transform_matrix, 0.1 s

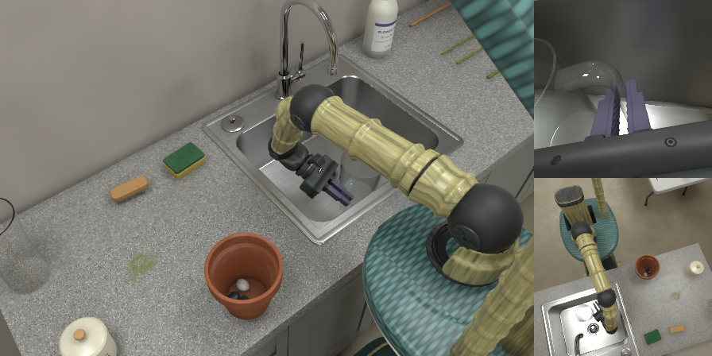R 416 -80 836, -84 -32 -44, -35 94 -3, 9. Camera -102 558 1911, 51 -37 -78, -61 -79 -2
matrix: -0.424 -0.349 -0.836 0.416 -0.134 0.937 -0.324 -0.080 0.896 -0.025 -0.444 0.836; gripper: 0.009

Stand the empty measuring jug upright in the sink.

matrix: -0.422 -0.349 -0.837 0.416 -0.126 0.936 -0.327 -0.080 0.898 -0.032 -0.439 0.830; gripper: 0.000
